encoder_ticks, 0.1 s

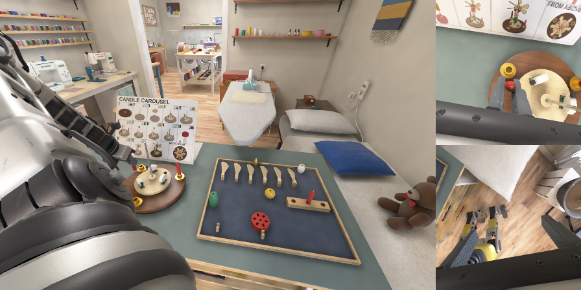R joints 161 65 -120 108 128 -115 44, 300 -320 454, 0 0 -100, 0 -100 0, 110. L joints 23 120 -92 94 23 11 -83, 174 689 105, 42 27 -87, 55 -84 0, 13. Torso joints 416. Base. Head 50 34. Camera 97 68 538, 53 63 -56, 77 -64 0
3880,2791,680,3278,3504,736,2547,110,2313,3413,1001,3121,2314,2171,1102,13,416,0,0,2048,2616,2434

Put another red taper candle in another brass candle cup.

3879,2789,680,3278,3504,737,2547,110,2286,3400,1026,3103,2313,2175,1117,0,416,0,0,2048,2615,2434
